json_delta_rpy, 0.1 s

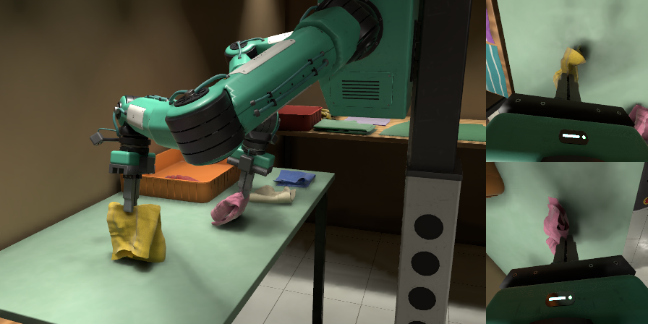R 339 138 89, 23 1 -97, -97 0 -23, 3. L 499 413 127, 0 24 -97, 1 -97 -24, 3. Base. Camera -103 1239 489, 36 -90 -26, -93 -37 -1

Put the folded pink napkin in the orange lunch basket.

{"right": {"position": {"x": 0.8, "y": -0.8, "z": 9.1}, "rotation": {"roll": 0.4, "pitch": -0.5, "yaw": 0.1}, "grip": 0.04}, "left": {"grip": 0.03}}
